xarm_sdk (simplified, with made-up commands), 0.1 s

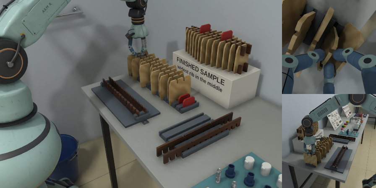R 604 95 118, 1 0 -100, 26 97 0, 17, tips 0 -16 147, 14 8 146, -14 8 147. Base. Camera -194 -730 579, 59 62 -52, 70 -71 -5
arm.set_servo_cartesian([603.7, 95.2, 118.0, -179.9, 0.4, 165.1])
arm.set_gripper_position(99)
arm.move_thumb(0.0, -16.3, 146.6)
arm.move_index(14.2, 7.9, 146.2)
arm.move_middle(-14.2, 8.0, 146.7)
base.move(0.0, 0.0, 0.0)

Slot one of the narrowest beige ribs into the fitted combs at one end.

arm.set_servo_cartesian([603.2, 95.2, 118.0, -179.9, 0.4, 165.1])
arm.set_gripper_position(59)
arm.move_thumb(0.0, -11.3, 146.6)
arm.move_index(10.2, 5.9, 146.2)
arm.move_middle(-9.2, 6.0, 146.7)
